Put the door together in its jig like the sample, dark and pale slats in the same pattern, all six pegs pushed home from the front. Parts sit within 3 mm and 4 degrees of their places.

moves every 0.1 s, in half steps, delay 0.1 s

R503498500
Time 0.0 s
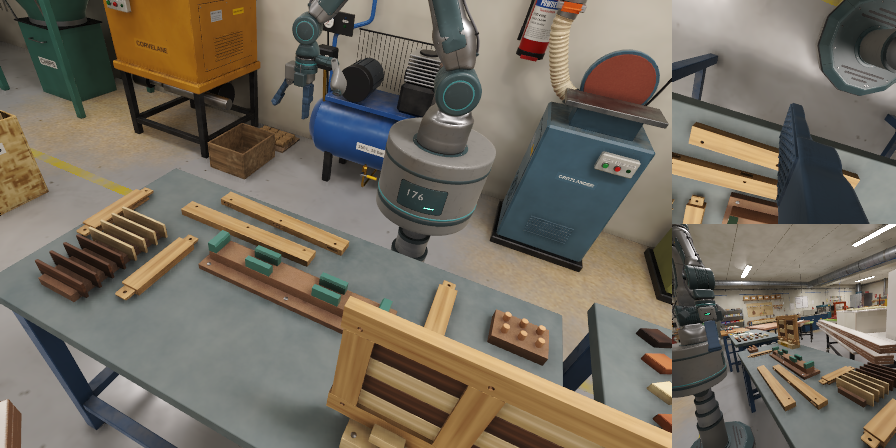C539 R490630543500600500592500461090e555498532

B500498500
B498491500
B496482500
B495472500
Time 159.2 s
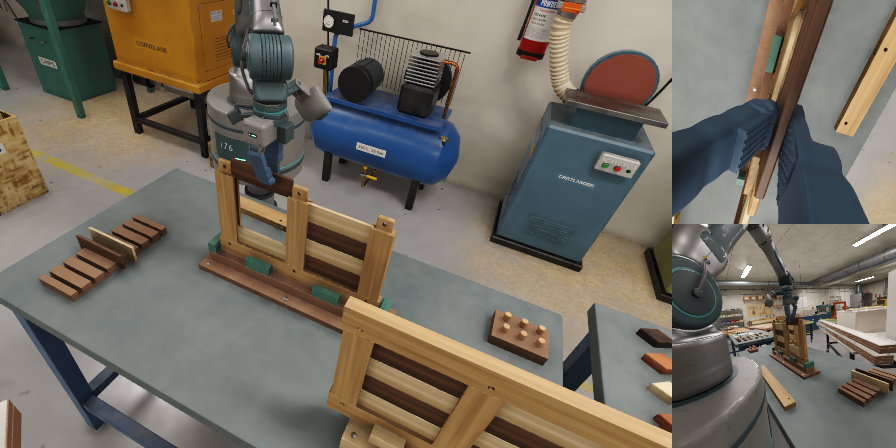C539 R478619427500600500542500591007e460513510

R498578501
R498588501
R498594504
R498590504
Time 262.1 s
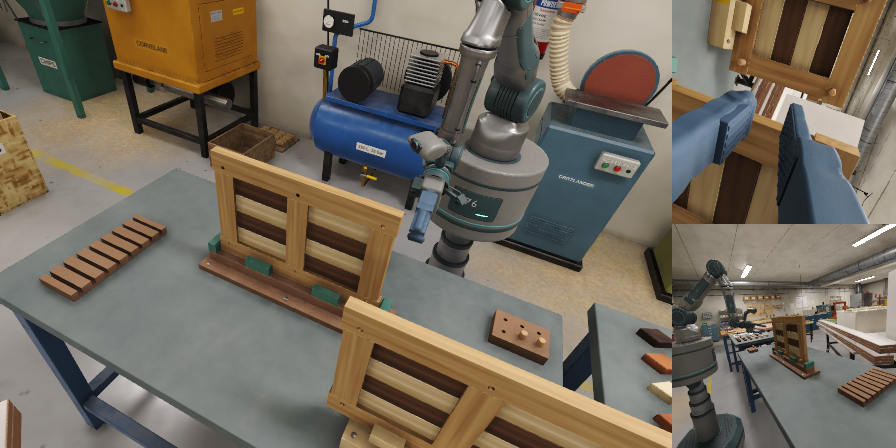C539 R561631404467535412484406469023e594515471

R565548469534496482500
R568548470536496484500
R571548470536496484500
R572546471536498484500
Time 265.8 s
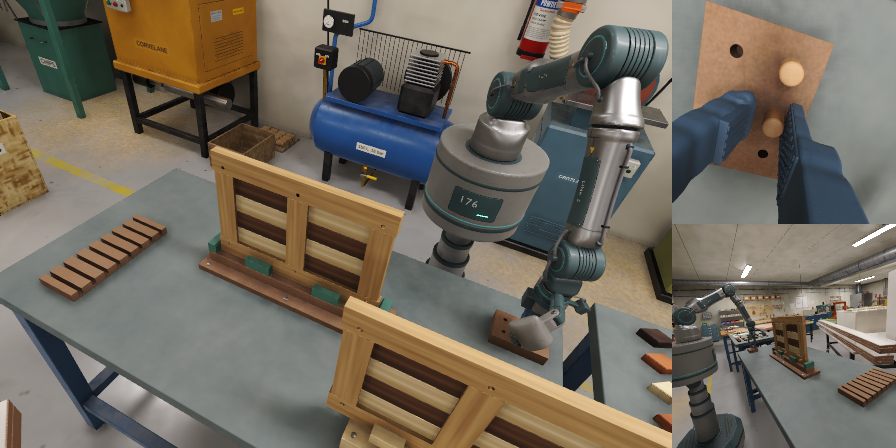C539 R631686385499600499457499410023e635540434

hold
hold
R500496503
hold
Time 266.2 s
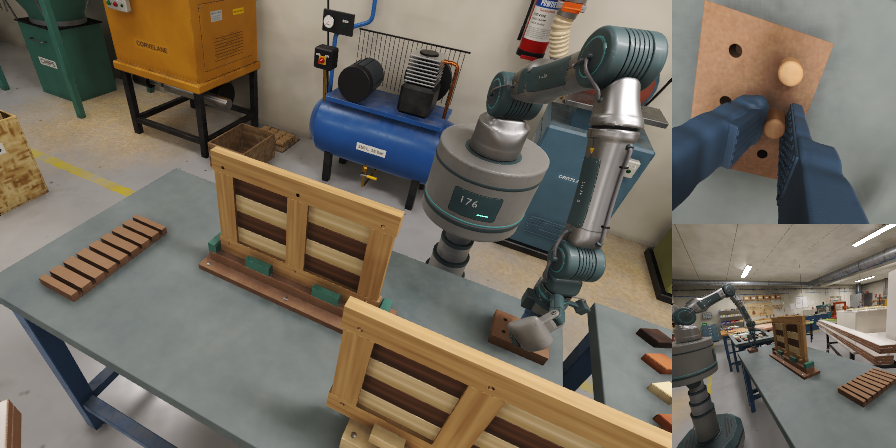C539 R631686385499600499457499410014e635540434

hold
hold
R500476503
R497452503
R482434507496498501500
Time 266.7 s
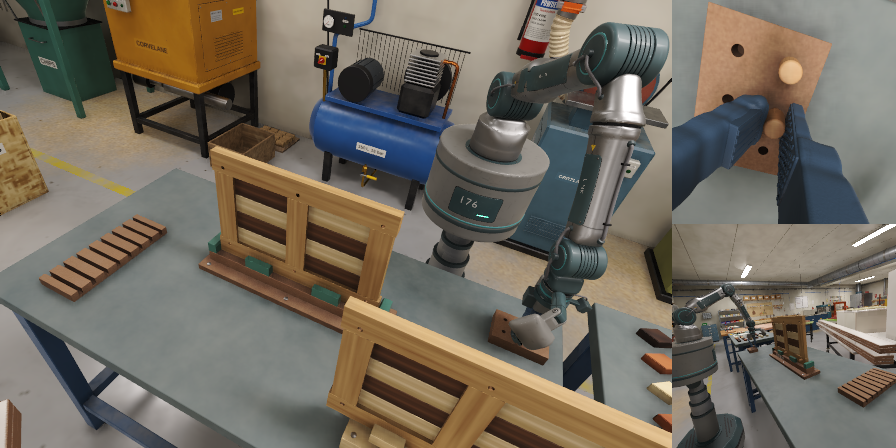C539 R631681385499600499457499410014e635536436

R463428512493496504500
R441428520487492506500
R422432525482488510500
R410438530480488511500
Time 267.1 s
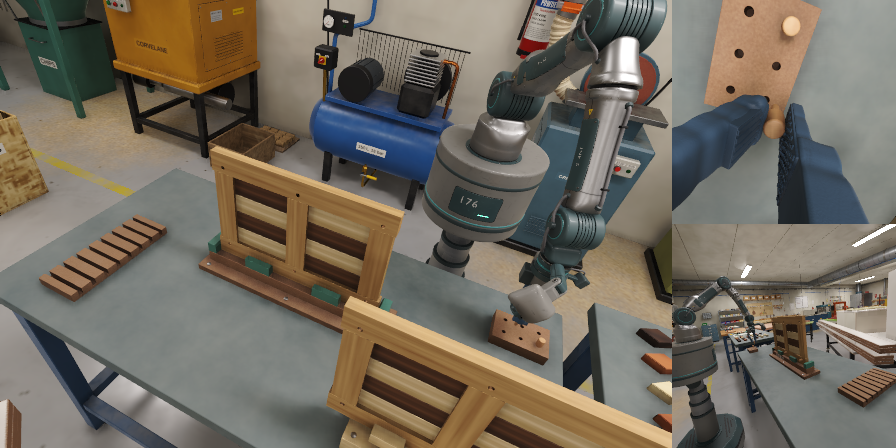C539 R622669388496600491461491408014e632527443

R409440531479488512500
R409444534479488512500
R409446534479490512500
R406448534479492512500
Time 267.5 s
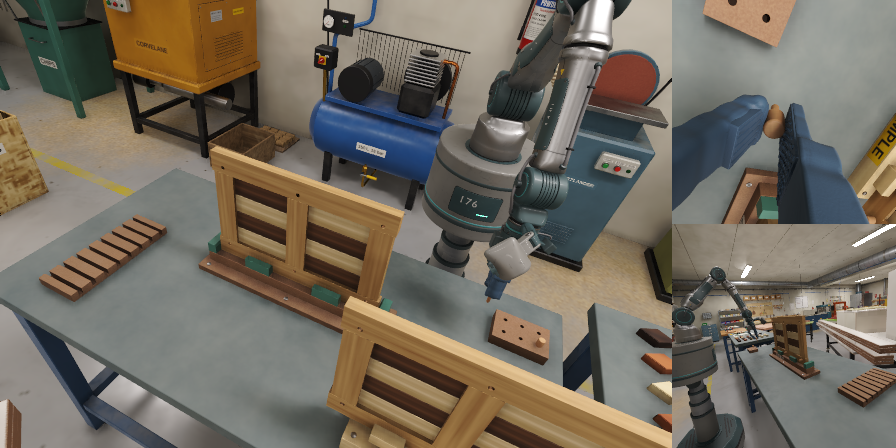C539 R601655395489596473472471408014e622512459

R403450533477492513500
R404452535476492515500
R404454535476494515500
R401454535477494516500
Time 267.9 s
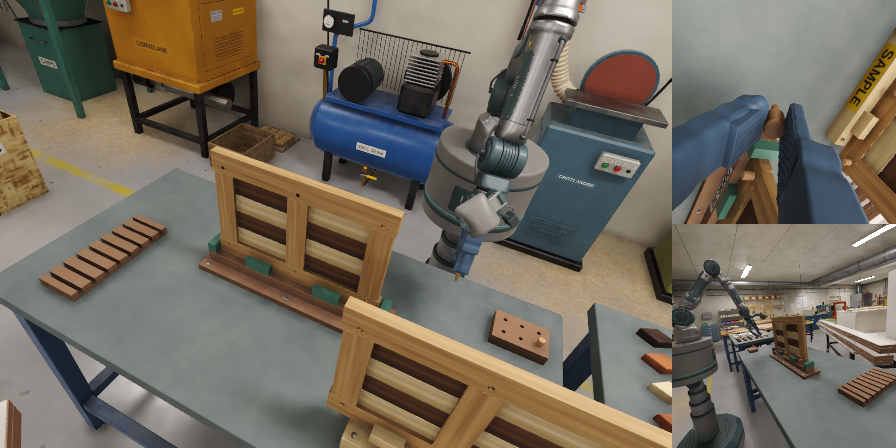C539 R581646402482588456481453414014e614506471

R400456536476494518500
R400456536474494519500
R401458537474494522500
R401458537472496523500
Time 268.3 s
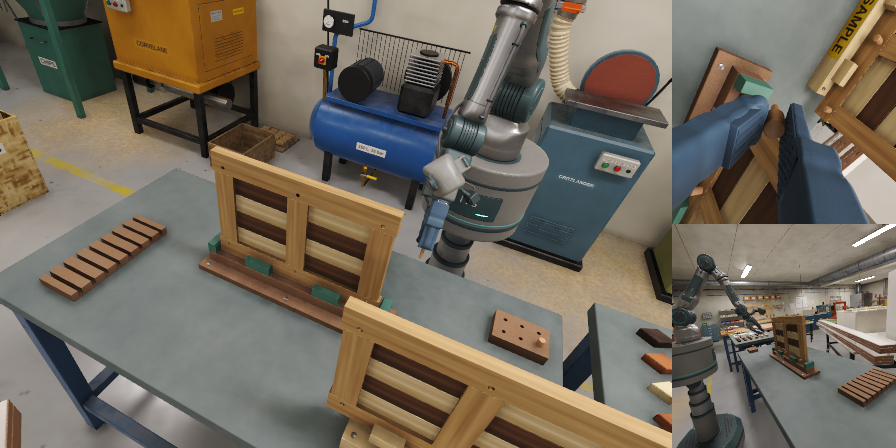C539 R560637409474575440493436423014e604504481

R401458537471496524500
R402462539471496524500
R405464539471496524500
R408466537471498524500
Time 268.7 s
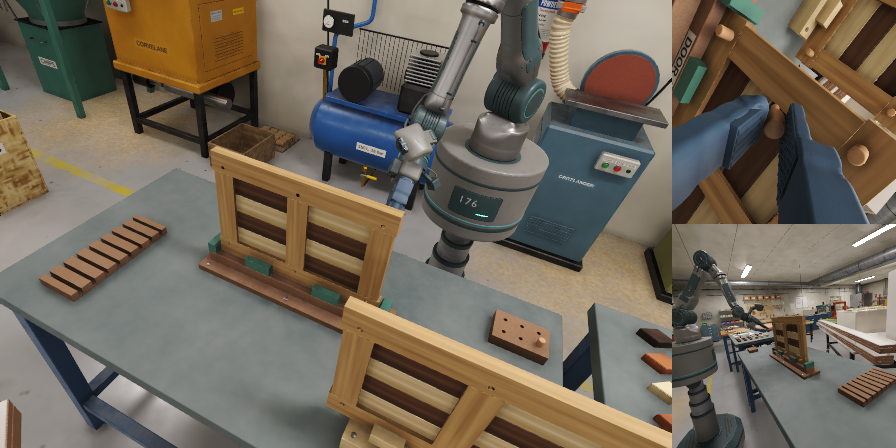C539 R541631416466558426506423437014e595506486

R411468534471498524500
R416468530471498524500
R420468529472496526500
R424468524470496527500
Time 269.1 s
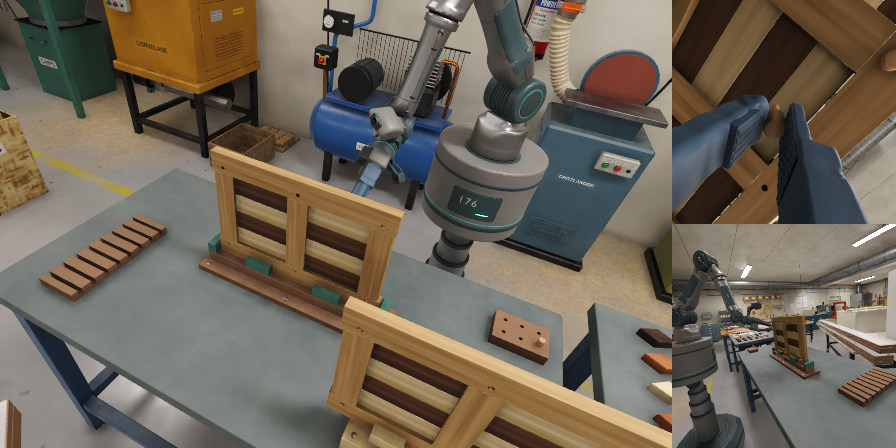C539 R520623424460532414524413456014e578515494

R428468520470496527500
R434470518472496526500
R440470518473498524500
R453476513478498521500
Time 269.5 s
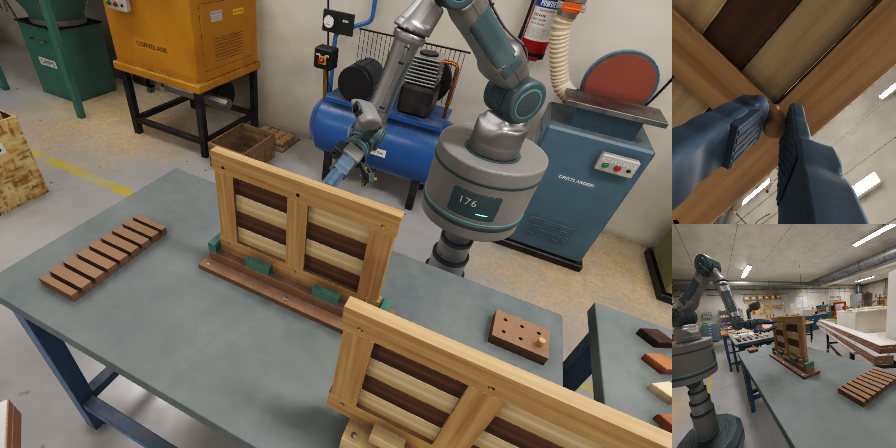C539 R505617427459506409541412475014e565526497

R467482507484498516500
R483488501492498509500
hold
hold
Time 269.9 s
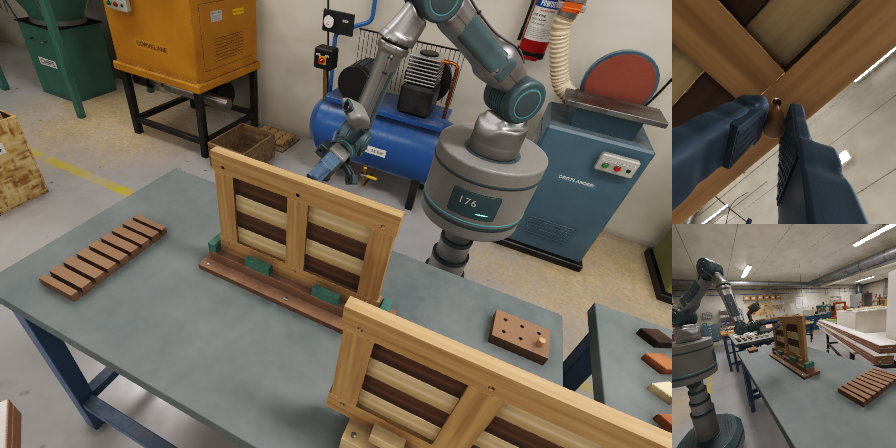C539 R500615428460497408548414483014e561530498

hold
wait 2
R506498501
hold
R506496501
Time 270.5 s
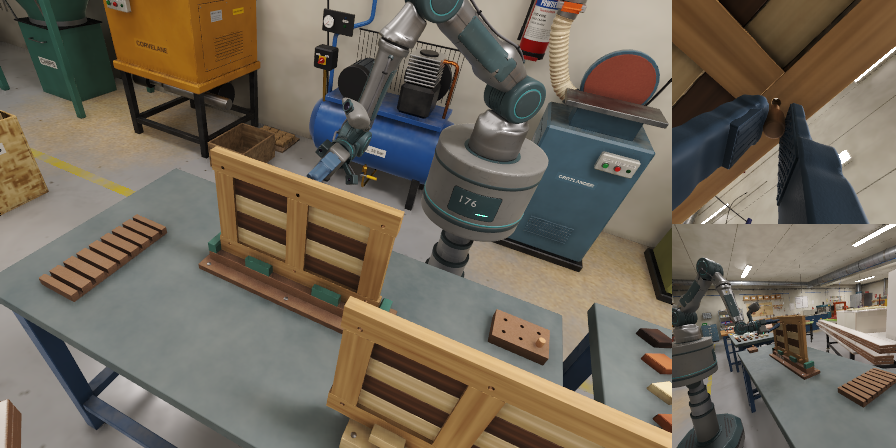C539 R501615428460497408548414482014e561530498

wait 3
R503498500
R502498496
R500496490
R500496490
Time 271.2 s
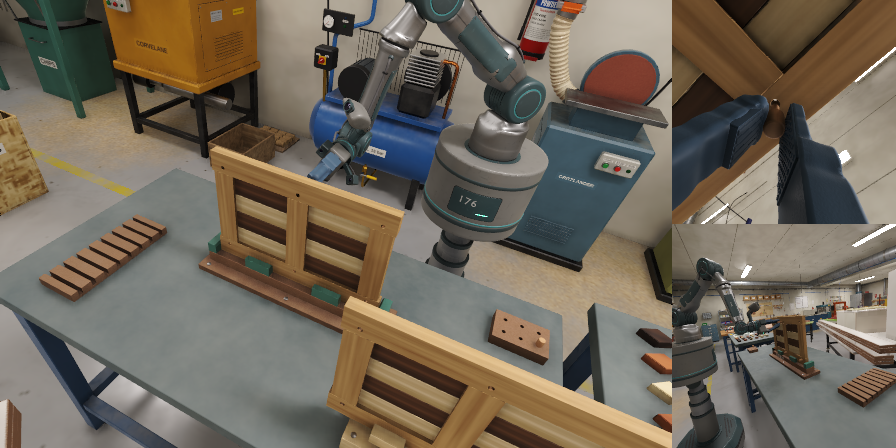C539 R501615427460497408548414482014e561530497

R498496491502500499500
R498496491
R498496491504500499500
R500496490504500499500
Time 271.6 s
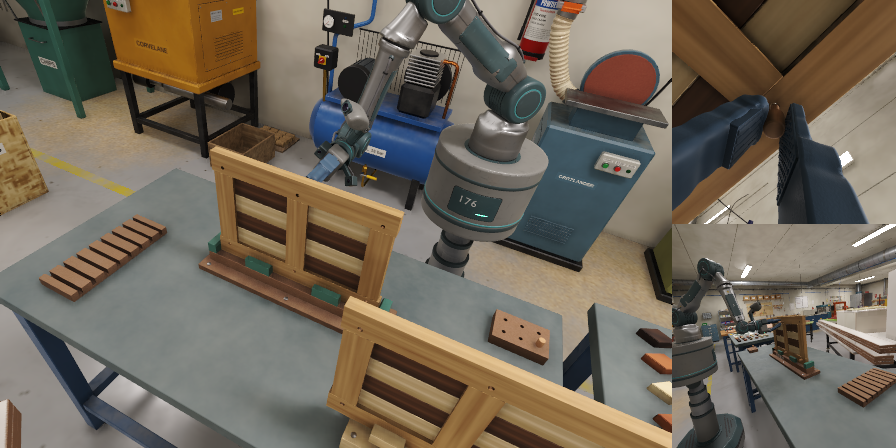C539 R500615425460498408547414481014e562530496

R498494491506500498500
R498494491
R498496491503500497500
R498496491503500497500
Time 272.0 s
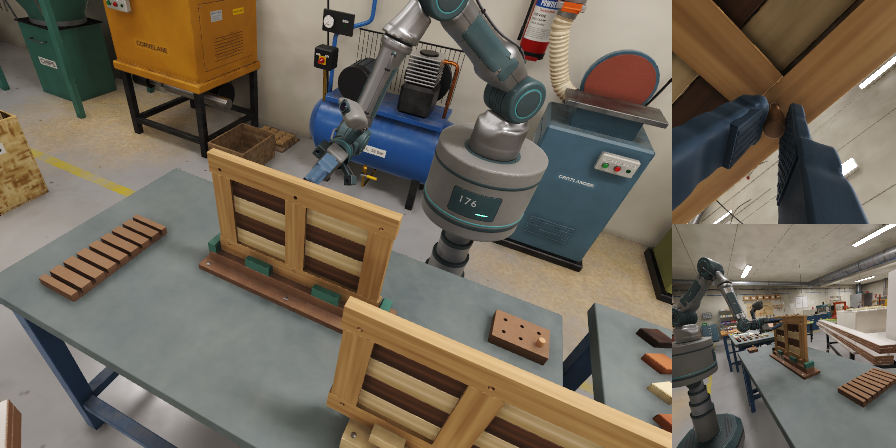C539 R499615423460502408546414478014e563528496

R498496491504500499500
R500496490
R498496488
R497498487500500500500
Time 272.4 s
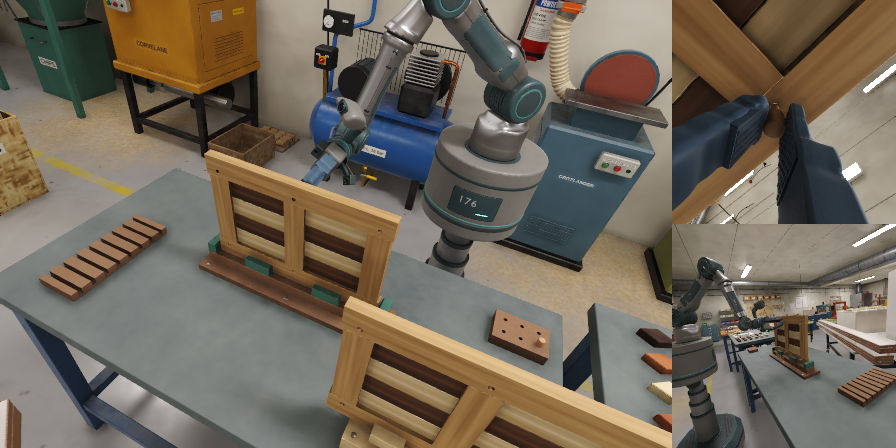C539 R498615421460504408545414476014e564528495

R497498487
R497498487
R497498487
R497498487
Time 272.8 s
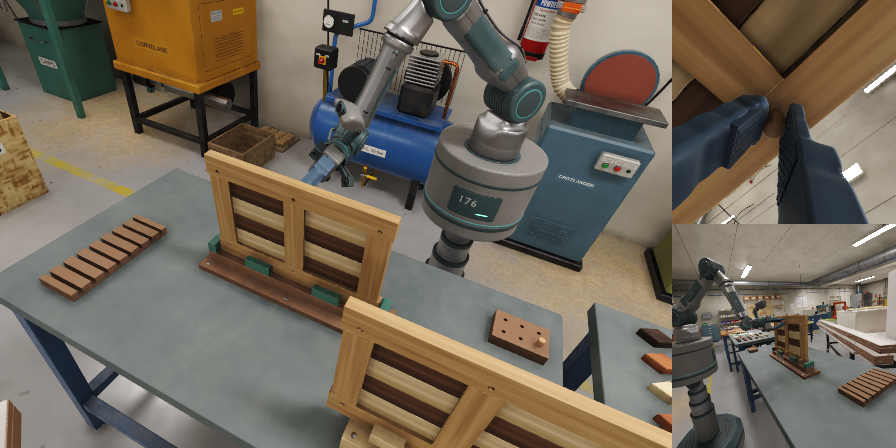C539 R496615419460505409545414476014e564529493

R497498487
R498498488
R498498488
R497498487
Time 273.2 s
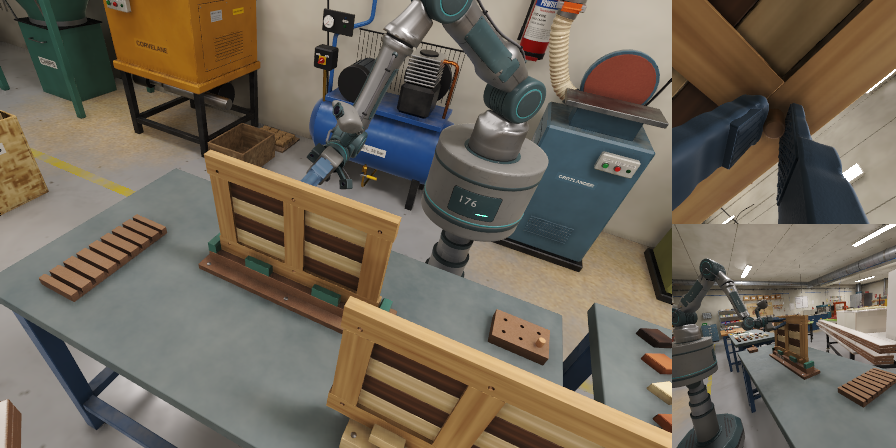C539 R495615417460505409545414476014e564529492

R497498487
R497498484
R495498481
hold
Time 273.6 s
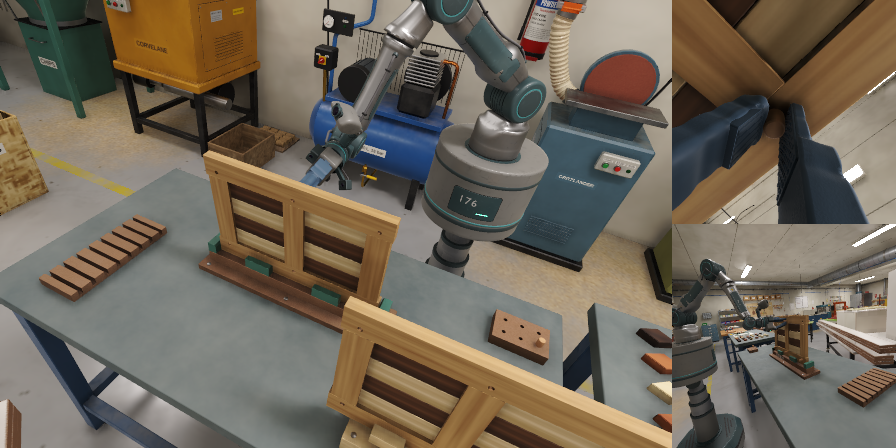C539 R495615415460505409544414476014e564530491

hold
hold
R503496497
R508496509
R511496517494500502500
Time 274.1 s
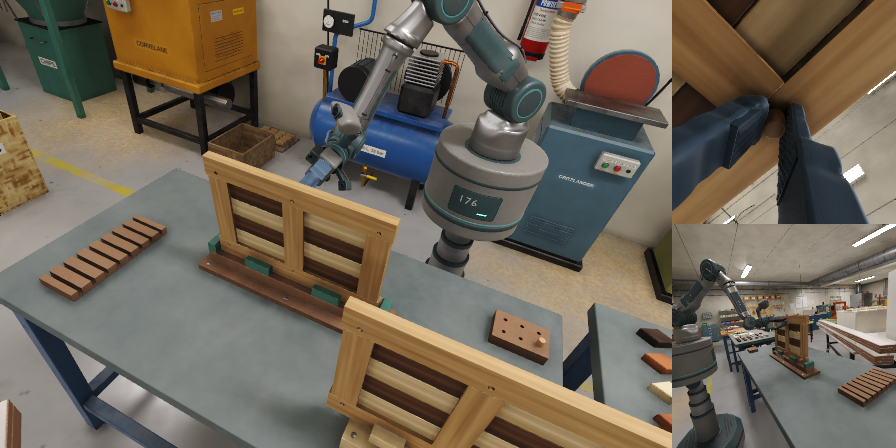C539 R495615416460505409544414476014e564529492

R515496521493500504500
R515496524491500505500
R513496523491498505510
R509496514494498502506
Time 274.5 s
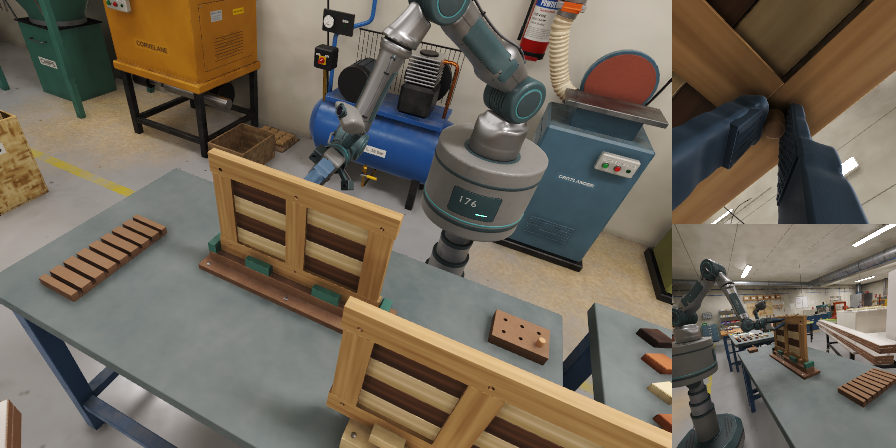C539 R497615419459500409546414480014e562531493

hold
R503496500500500500500
R505498503
R511498517
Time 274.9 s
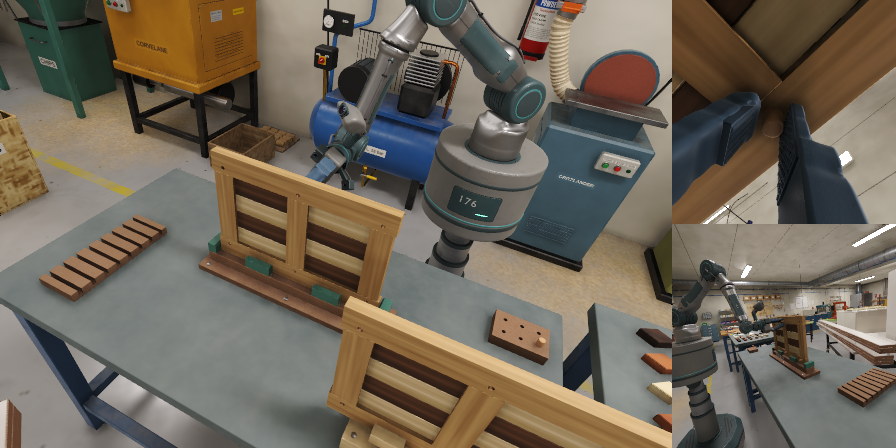C539 R498615421460497408547414482020e562531494

R520496530
R527496542
R533498543503500497500
R546510522510500490500
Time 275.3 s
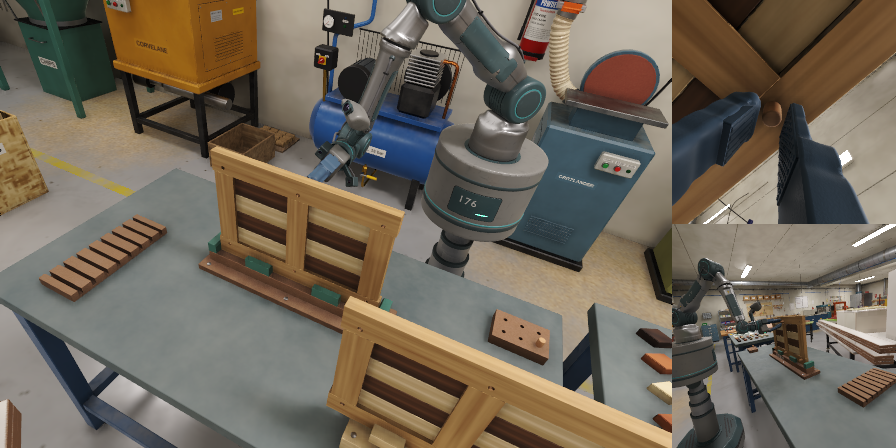C539 R502615427460497408547414482020e562529498

R563524492518502480500
R575532472524502475500
R581536467527502473503
R584538467527502473500
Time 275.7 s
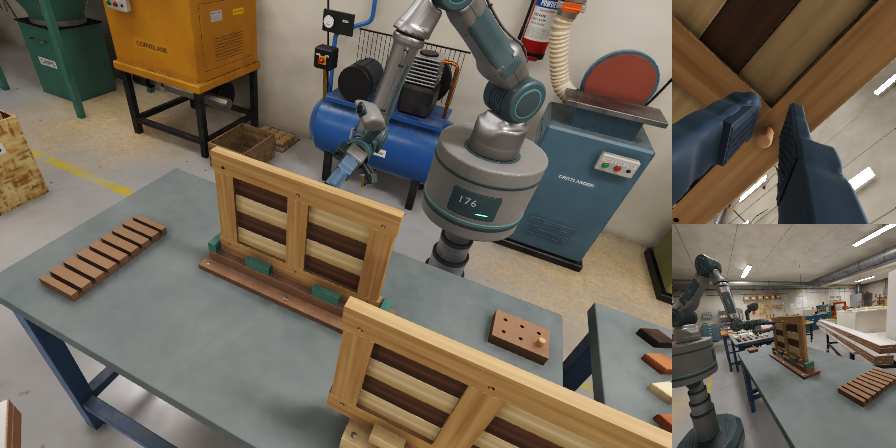C539 R513620426459512410536411472020e568523496

R587540464527502473500
R589540460528502474500
R592540458528502474500
R595538455529502476500
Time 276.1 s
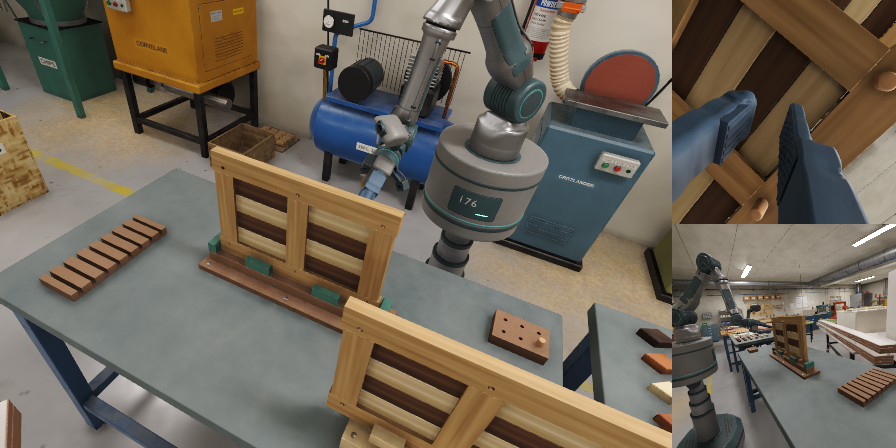C539 R530629419462538415518413454023e580515488

R597538457529502476500
R597538457527502476500
R598538458527502476500
R598538458526502478500
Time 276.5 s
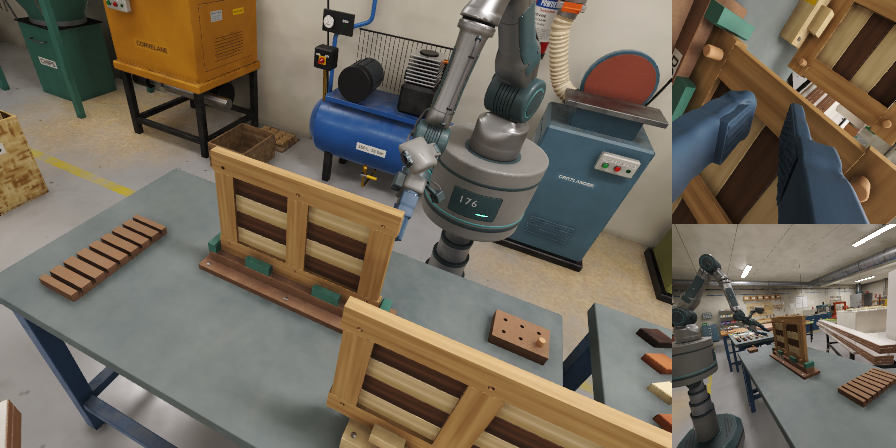C539 R552639408471562428500424435023e597510477

R599536460526504478500
R600536461525504480500
R602534463526504481500
R601534466527504483500
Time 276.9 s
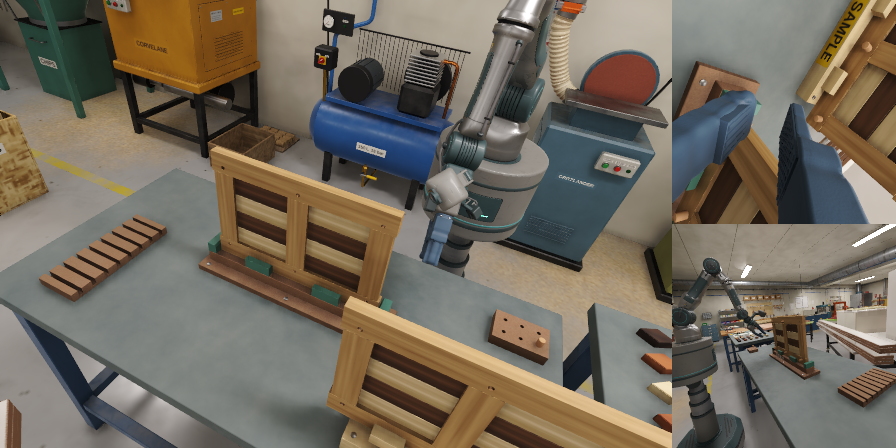C539 R573647399479579442487439422023e608510468

R600534467526506484500
R601536469524506485500
R601536469524506485500
R598534471523506487500
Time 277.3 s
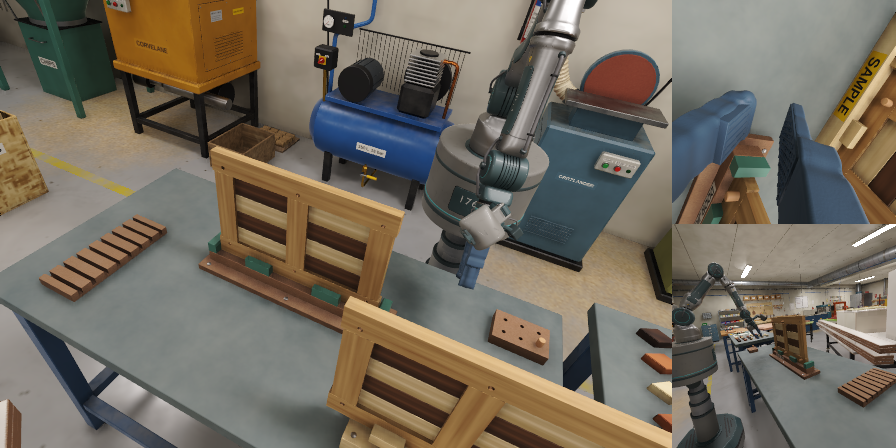C539 R594655392487590459477457412023e619513459

R598534474522508489500
R599534475522508489500
R596534475522510489500
R593534478522510489500
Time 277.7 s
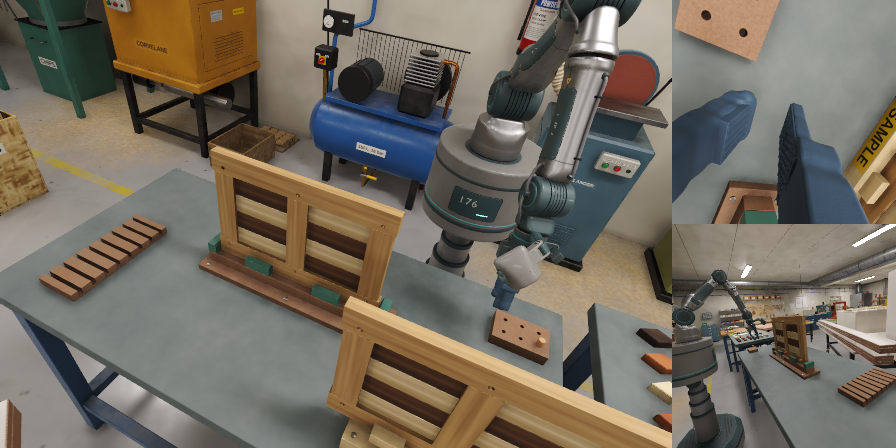C539 R614662386492597476469475408023e629520449

R593534481521510491500
R590534483521512491500
R582536487521512491500
R559536490515508493500
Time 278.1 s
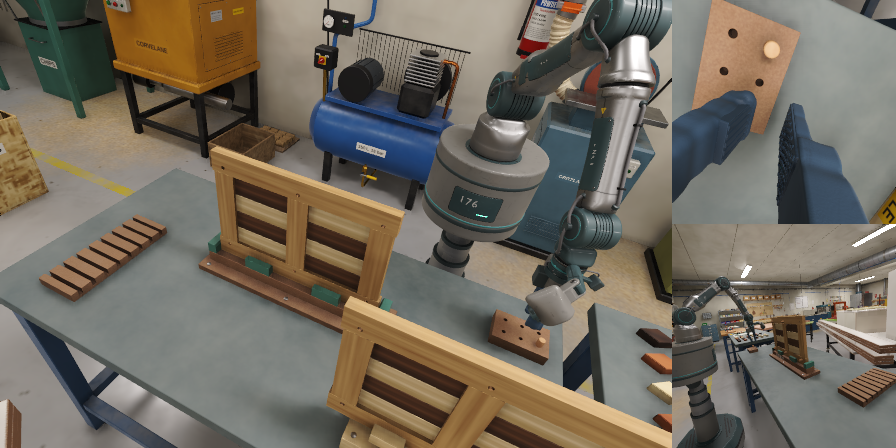C539 R631669382496600491461490408023e637527442

R536530496509504495500
R516516500
R504504502
hold
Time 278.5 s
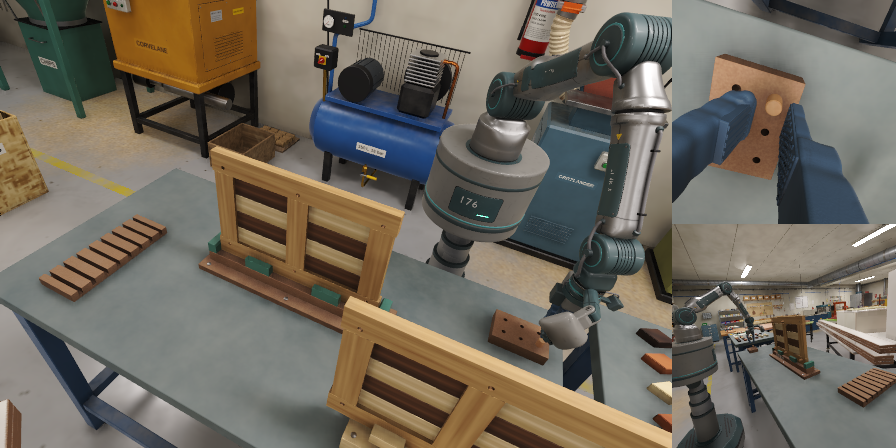C539 R641676380499600500457499410023e641535437

hold
hold
hold
R497496503
R494496502
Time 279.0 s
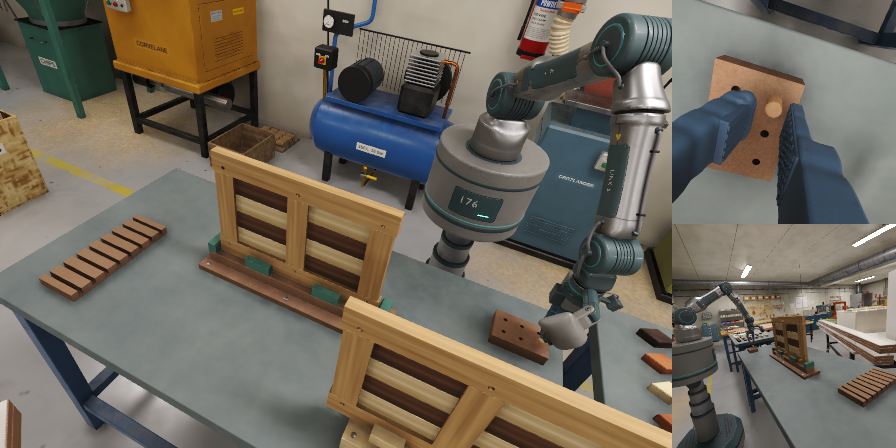C539 R641676380500600499457499410023e641535437

hold
hold
hold
R500522503
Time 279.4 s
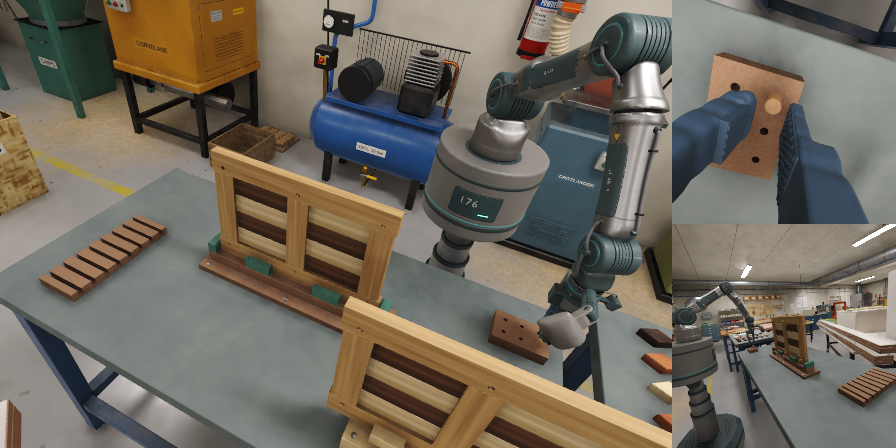C539 R640676380500600499457499410023e640535437

R500544503500502500500
R499550506
R501536507
R501518507
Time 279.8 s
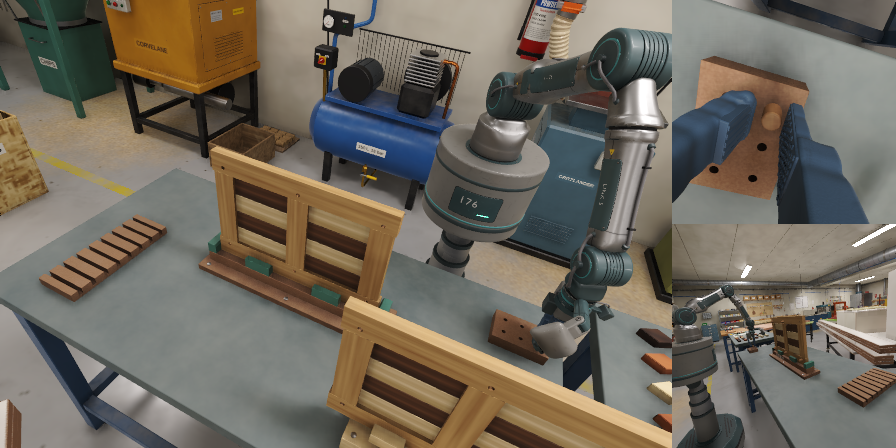C539 R640685380500600500456499410023e641541433

hold
hold
R500496503500500500477
hold
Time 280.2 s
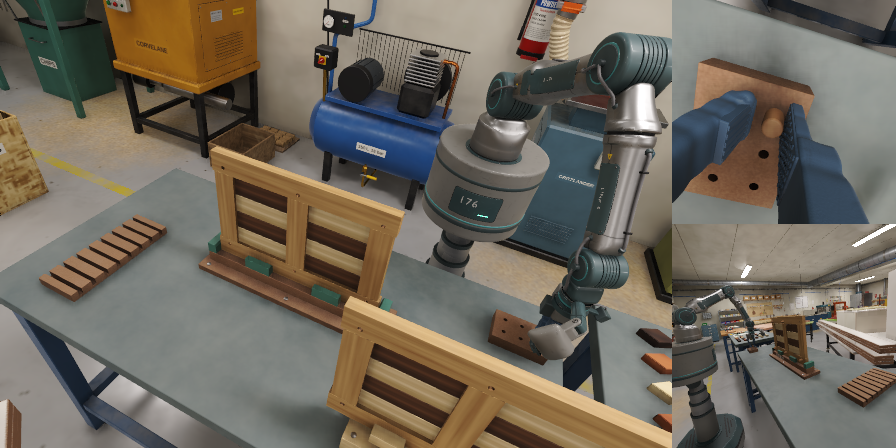C539 R640686381500600499456499410023e641542433

hold
hold
hold
hold
R498474501
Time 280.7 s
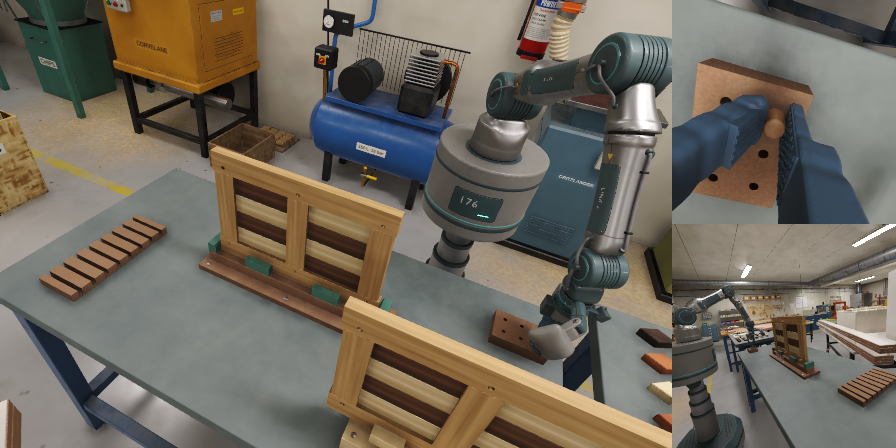C539 R640686381500600500456499410014e641542433

R497450503
R488426502499500498500
R478416502497502497500
R458408503495504491500
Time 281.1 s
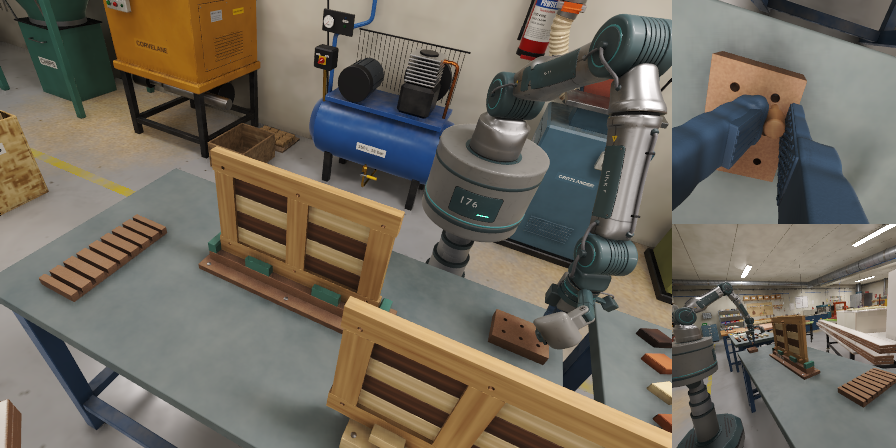C539 R639675381500600498456499410014e640535437

R441406504494506487500
R429410504491506486500
R421416505489506486500
R418420508487506487500
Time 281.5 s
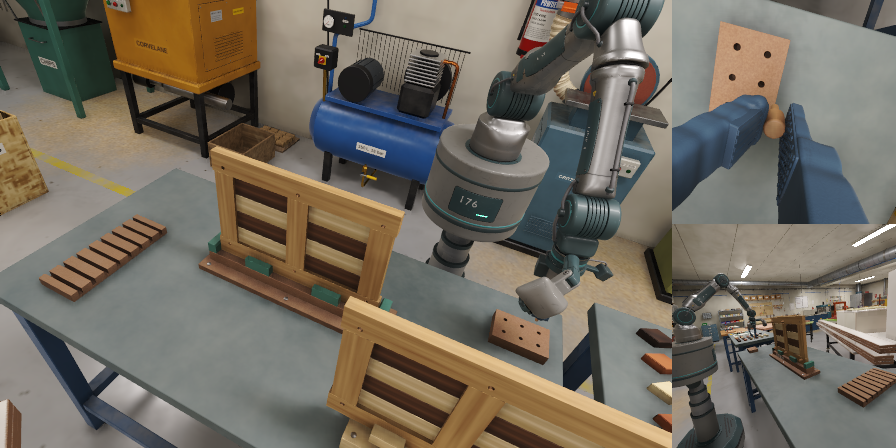C539 R624654381510599491452497412014e628520450

R417422509484506487500
R415424510483506488500
R413426514483506488500
R412428518482508491500
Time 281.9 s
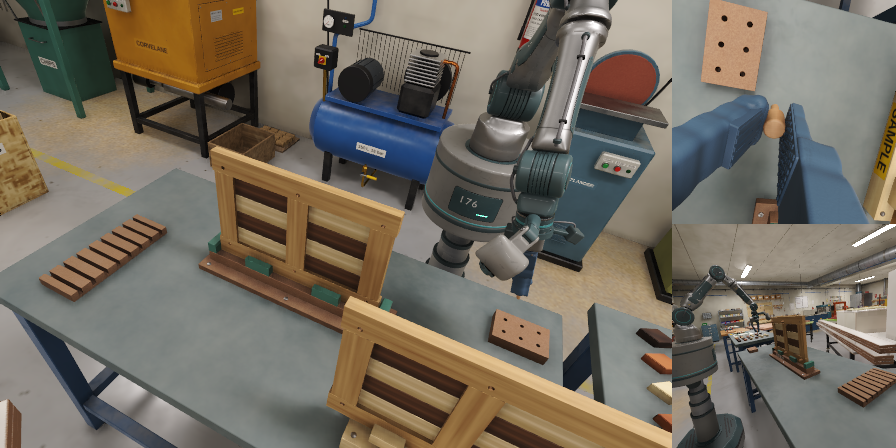C539 R606638383519596479448492415014e618511462

R411430521481508492500
R412432526479508494500
R412434528476508493500
R412436531478508495500
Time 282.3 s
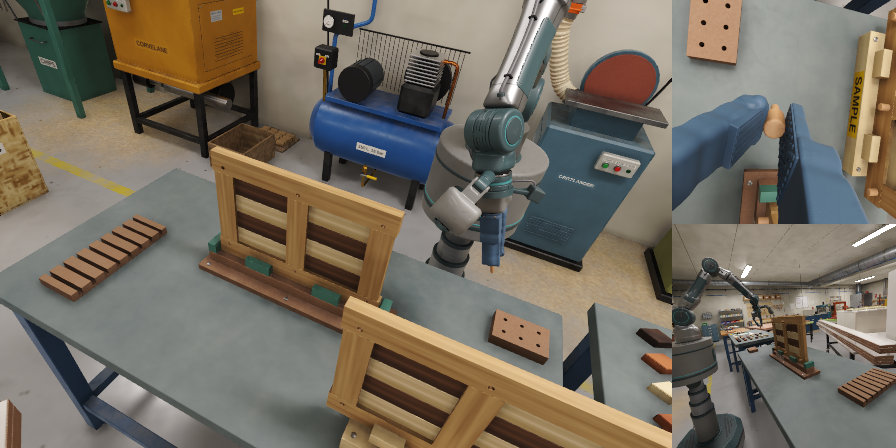C539 R590626387522591466443483420014e612506471

R410440535476510496500
R410444538475510498500
R409446541475510498500
R408450545474512500500
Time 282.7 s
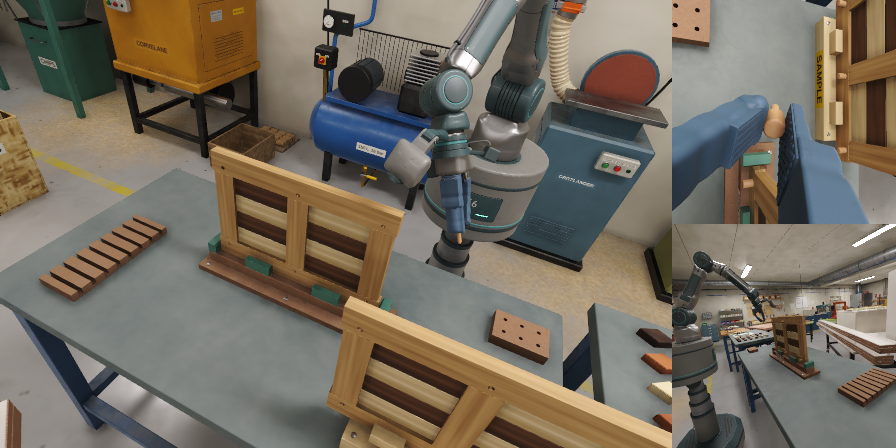C539 R570614395522583448437471428014e607502483

R407454548476514502500
R407460551474514503500
R405466552475514505500
R404474553475514508500
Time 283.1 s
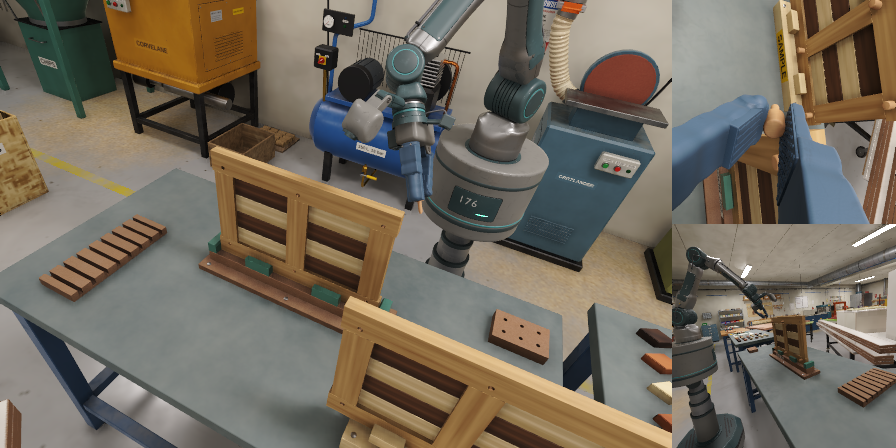C539 R550605405516572432431458441014e601501492

R405478555476514509500
R404484556476514509500
R403490559478514511500
R403498559479514512500
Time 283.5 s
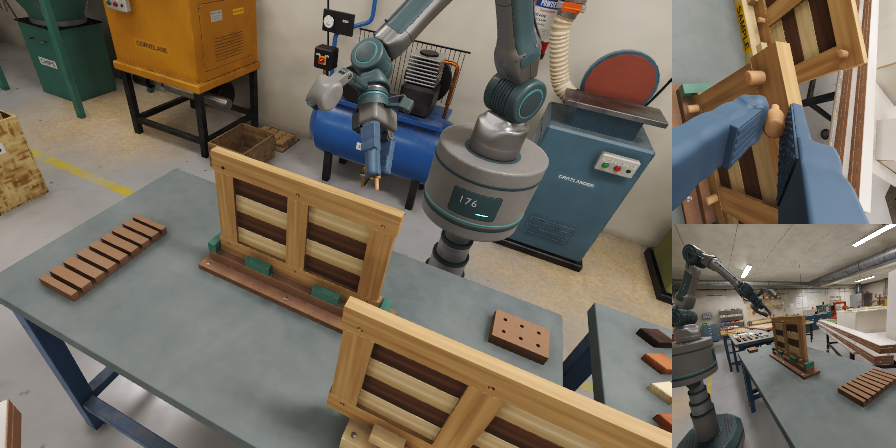C539 R529601416505559419429445456014e594502499

R403504559479514512500
R403506559479514512500
R405510558479514512500
R404512556479514515500
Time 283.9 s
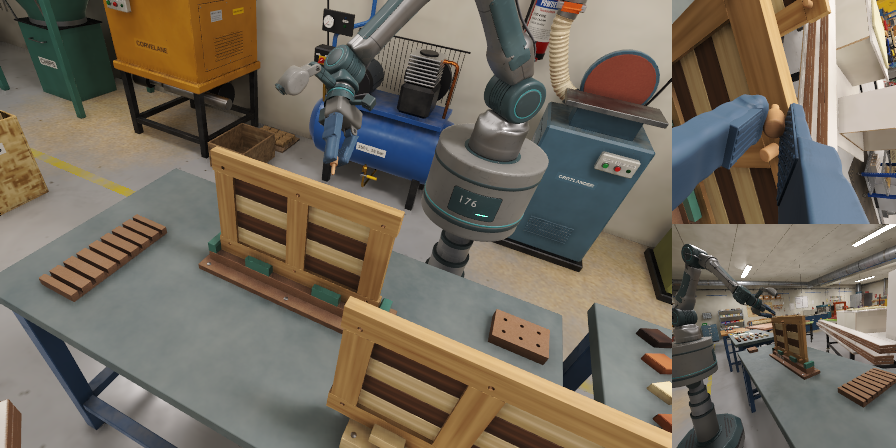C539 R505602430491544411431432474014e579510506

R401516553477516516500
R400518551476518518500
R400520549476518518500
R400522546474518519500
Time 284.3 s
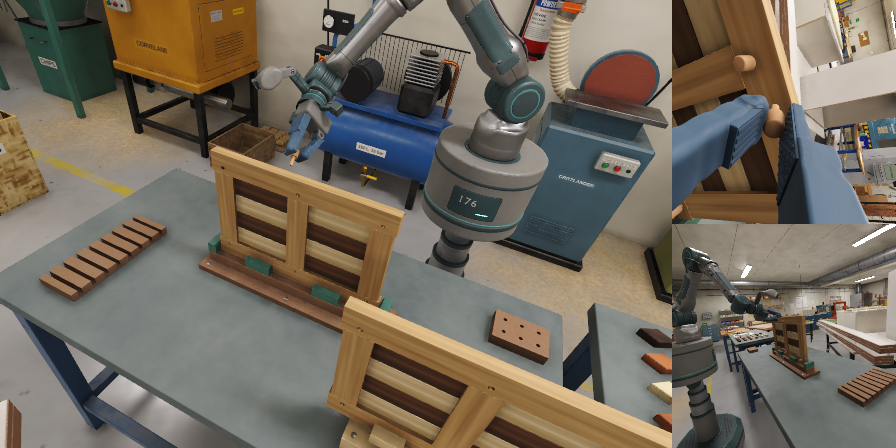C539 R483607441476526407438422494014e565522511

R402524542472520520500
R405526539474522522500
R413526533477520522500
R432520518481516518500
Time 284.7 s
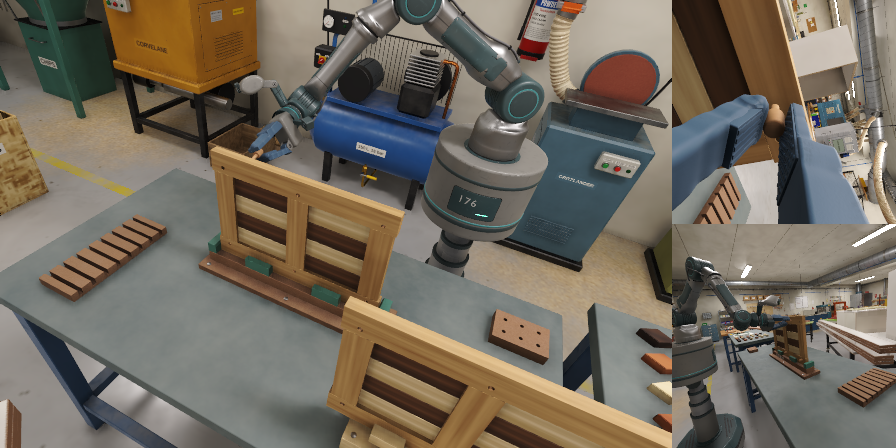C539 R463613449461504408451414517014e552540514

R452514501485512513500
R476504493
hold
hold
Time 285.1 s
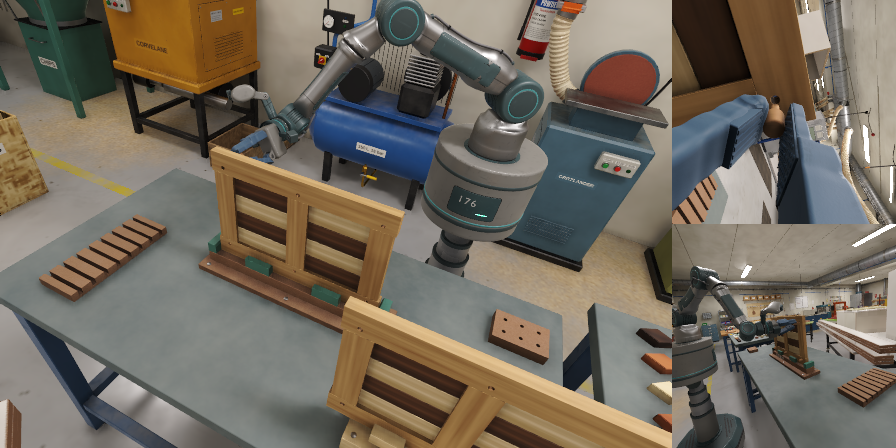C539 R455615449456495410457413525014e548548514

hold
R504498499500500500500
hold
R503498497
